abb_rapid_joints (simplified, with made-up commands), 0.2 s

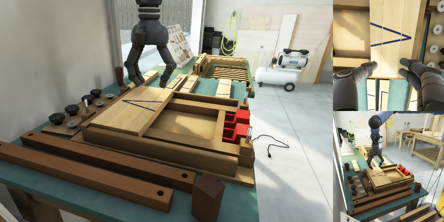R joints 89 31 -108 95 -71 -2 138, 781 -148 111, 0 1 -100, 97 26 0, 56, tips 0 -40 176, 15 39 178, -15 39 178. Torso joints 844. Base. Camera 416 316 310, 49 -74 -46, -83 -55 1
MoveAbsJ [89.0,31.1,-108.1,94.7,-71.2,-2.5,138.3], v10, fine, tool0;
g_MoveTo 56.3;
Set_thumb [0.0,-40.1,176.2];
Set_index [15.2,38.8,177.8];
Set_middle [-15.2,38.7,177.7];
Set_torso [844.1];
Set_base [0.0,0.0,0.0];

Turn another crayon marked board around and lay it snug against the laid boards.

MoveAbsJ [89.1,32.2,-108.8,88.4,-70.5,-0.6,131.3], v400, fine, tool0;
g_MoveTo 56.7;
Set_thumb [0.0,-40.3,176.2];
Set_index [15.2,38.4,177.7];
Set_middle [-15.2,38.3,177.7];
Set_torso [843.1];
